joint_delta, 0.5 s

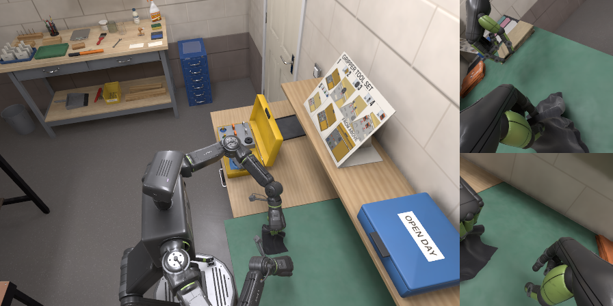R joints 82 70 -88 129 54 -61 72, 440 -213 131, 0 21 -98, 100 1 1, 11, tips 15 28 124, 15 65 125, 6 43 74, -10 40 66, -21 39 60. L joints 90 22 -104 86 117 -48 -47, 464 -23 77, 1 2 -100, 13 99 2, 0, tips 16 -41 123, 16 -56 124, 7 -45 63, -10 -43 56, -22 -42 51. Torso joints 393. Base. Camera 207 -699 1397, 8 68 -73, 98 -18 -6

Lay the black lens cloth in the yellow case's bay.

R498501499497503505492500t500500500i500500500m500500500r500500500l500500500 L526509520511516472514500t500491497i501508497m500501501r499500501l501501501 T501
